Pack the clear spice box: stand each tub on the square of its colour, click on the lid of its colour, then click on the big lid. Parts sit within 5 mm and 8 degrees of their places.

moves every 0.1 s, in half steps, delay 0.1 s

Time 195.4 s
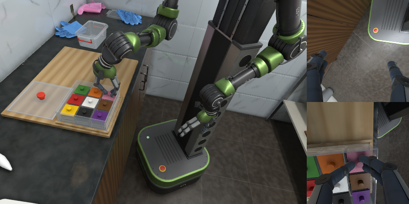C544 R471646404510599498599490486012t500486644i512512646m488517647e526600476 L570684388465593485585538536126t500575645i512426647m488426647e639577421

hold
Rt500502501
Rt500505500i500494500m500499499
Rt500506500
hold
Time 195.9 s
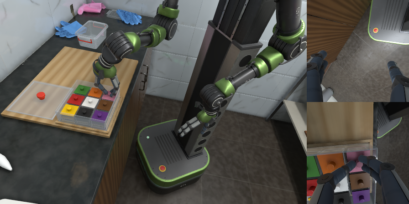C544 R471645404510600498599490486006t500488646i512508647m488515647e526600476 L570684388465593485585538536126t500575645i512426647m488426647e639577420

Rt500502498i500497498m500494498
Rt500506496i500493496m500489497
Rt500510494i500490495m500486495
Rt500511495
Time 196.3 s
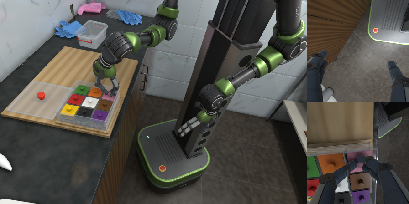C544 R471645404510599498599490486003t500490645i512506646m488514647e526600476 L570684388465593485585538536126t500575645i512426647m488426647e639577420

R500498502t500507497i500497499m500491497
R500492502t500507497i500502501
R500488502i500503501m500490497
R500484502
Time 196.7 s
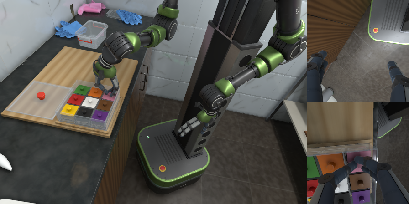C544 R471645404510599498599490486000t500491644i512502645m488514647e526600476 L570684388465593485585538536126t500575645i512426647m488426647e639577421

R500484500
hold
Rt500507497i500500501m500489495
Rt500508496i500499500m500487495
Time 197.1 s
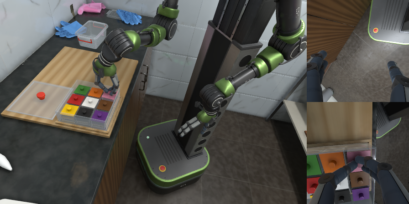C544 R471643404510599498599490486001t500491644i512503645m488514647e526600476 L570684388465593485585538536126t500575645i512426647m488426647e639577421

Rt500510495i500498499
Rm500486495
hold
Rm500486494
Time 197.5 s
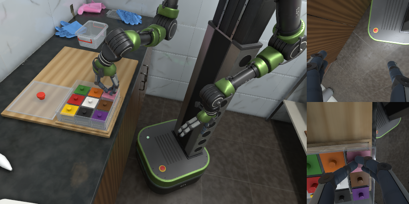C544 R471643404510599498599490486000t500491644i512502645m488514647e526600476 L570684388465593485585538536126t500575645i512426647m488426647e639577421

R500502502
R501508504
R501514504t500505498i500499500m500492497
R501516504t500501500i500500501m500499500
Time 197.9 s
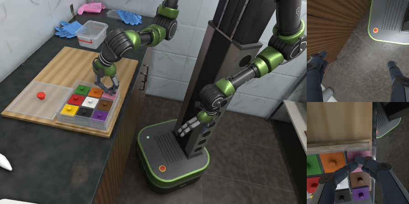C544 R471643404510599498599490486000t500492644i512502645m488514647e526600476 L570684388465593485585538536126t500575645i512426647m488426647e639577421

R500512502t500499500i500502500m500501500
Rt500497500i500504500m500502500
R500502502t500496500i500505500m500503500
Rt500494500i500511501m500504500
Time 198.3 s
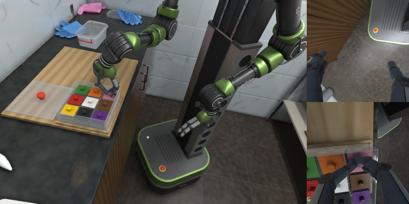C544 R471645405510599498599490486004t500489644i512503644m488517647e526601477 L570684388465593485585538536126t500575645i512426647m488426647e639577420

Rt500495501i500514502
Rt500496501i500516502m500503499
Ri500514502m500502499
R502498500t500494501i500508501m500505499
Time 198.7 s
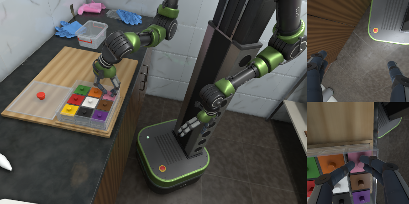C544 R470645405510599498599490486015t500485644i512515646m488519647e526601477 L570684388465593485585538536126t500575645i512426647m488426647e639577420

R500488500t500493501i500502500m500505500
R500478500t500492501m500505500
R500464502t500496500i500499500
R492458501500498500500t500492500i500507500m500508500
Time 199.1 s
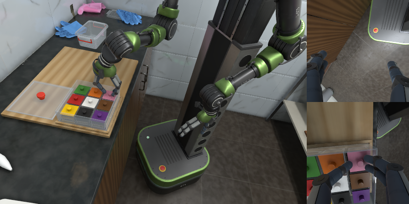C544 R471643405510599498599490486027t500478645i512521646m488524646e526600476 L570684388465593485585538536126t500575645i512426647m488426647e639577420

R469458499502494500500t500494500m500504500
R439464496502488502500i500506500
R406474494501484504500
R381484492501482504500
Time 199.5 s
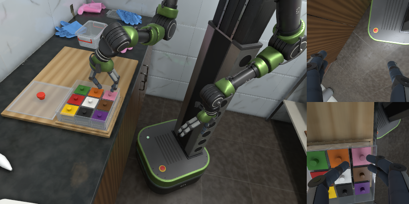C544 R465637404510600499599490490039t500472645i512527647m488528646e522599472 L570684388465593485585538536126t500575645i512426647m488426647e639577421

R369492492499480506500
R365498491499478506500
R363502493499478508500
R363506491499478508500
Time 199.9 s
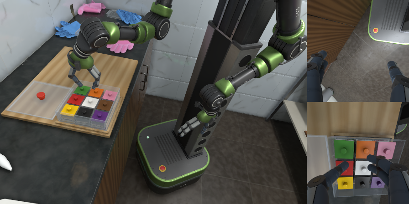C544 R444636403507600500600493502039t500472645i512527647m488528646e511595466 L570684388465593485585538536126t500575645i512426647m488426647e639577421

R363510493499478508500
R365516493499478506500
R367522492497478507500
R373530493497478507500
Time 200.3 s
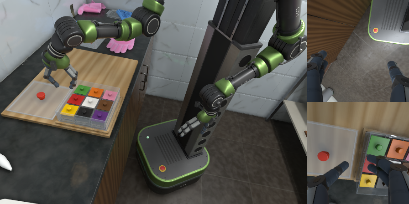C544 R421638401504600501599496514039t500471645i512527647m488528646e498588460 L570684388465593485585538536126t500575645i512426647m488426647e639577421

R387538493497480507500
R412544495497484507500
R440544496499488506500
R469538499499492504500
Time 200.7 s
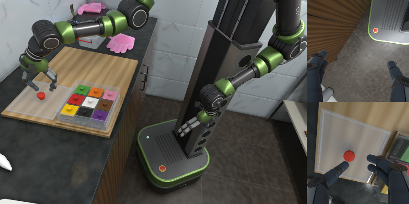C544 R403644400502600501597498524039t500471646i512527647m488528646e487579456 L570684388466593485585538536126t500575645i512426647m488426647e639577421

R488524500
hold
hold
hold
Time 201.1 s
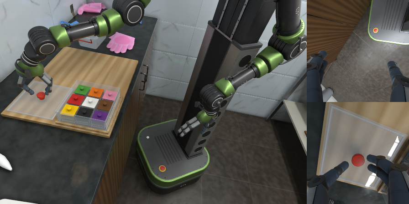C544 R400648400500600500596500527039t500471646i512527647m488528646e485577456 L570684388465593485585538536126t500575645i512426647m488426647e639576421

R502522502
R500540502t500504500i500496500m500497500
R500544502t500505500i500495500m500496500
R500532502t500505500
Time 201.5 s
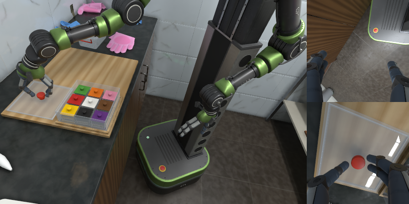C544 R400653400500600500596500527034t500474645i512525647m488526646e484576455 L570684388466593485585538536126t500575645i512426647m488426647e639577421

Rt500505500i500495500m500496500
R502506500t500505500i500495500m500496500
R504504501t500505500i500495500
Rt500505500i500499500m500496501
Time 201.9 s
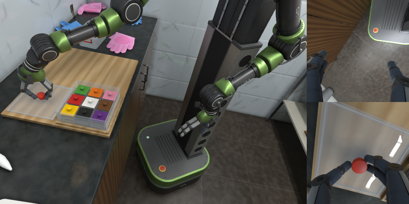C544 R400655399500600500596500527026t500479646i512522647m488522646e483575454 L570684388465593485585538536126t500575645i512426647m488426647e639576421

Rt500501500m500496501
Ri500499499m500501500
R505502503t500507497i500493498m500496498
R505496503t500513495i500489497m500492497
R505480503t500517493i500486496m500488496
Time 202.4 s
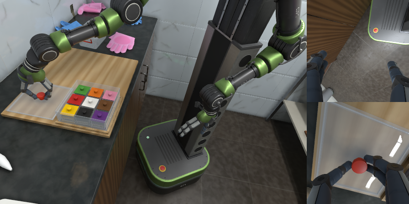C544 R400655399500600500596500527023t500481645i512521646m488521646e483575454 L570684388466593485585538536126t500575645i512426647m488426647e639577420

R502454502
R502424500
R504396499t500514495
R521388490
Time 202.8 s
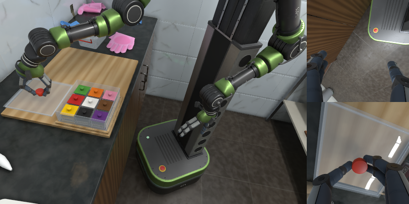C544 R400646399500600500596500527021t500482644i512520646m488520646e486578456 L570684388466593485585538536126t500575645i512426647m488426647e639576421

R550398473
R583424462
R611454459
R625476462
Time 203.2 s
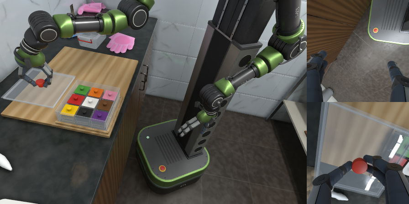C544 R411632394500600500596500527021t500482644i512520646m488520646e493583456 L570684388466593485585537536126t500575645i512426647m488426647e639576421

R635494471
R637504481
R638510489
R631514496
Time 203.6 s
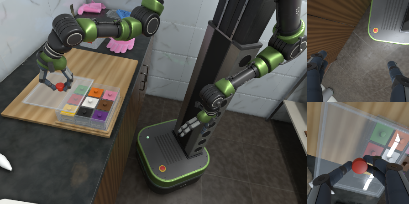C544 R432632390499600500596500527021t500482644i512520646m488520646e506590459 L570684388465593485585538536126t500575645i512426647m488426647e639577421

R622514502
R600512505
R578510507
R552506505
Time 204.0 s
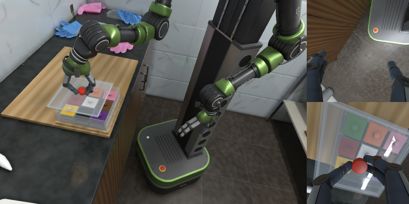C544 R450634390500600500596500527021t500482644i512520646m488520646e516595464 L570684388465593485585538536126t500575645i512426647m488426647e639577420

hold
hold
hold
hold
R503500506503500495500
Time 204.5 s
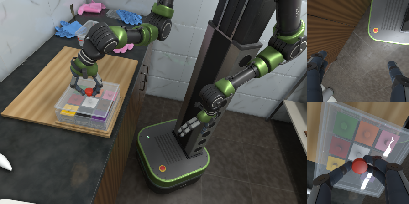C544 R453634390500600500596500527021t500482644i512520646m488520646e517596465 L570684388465593485585538536126t500575645i512426647m488426647e639577420

R505504507507500491500
R505510507507502491500
R501518504505502493500
R496516499
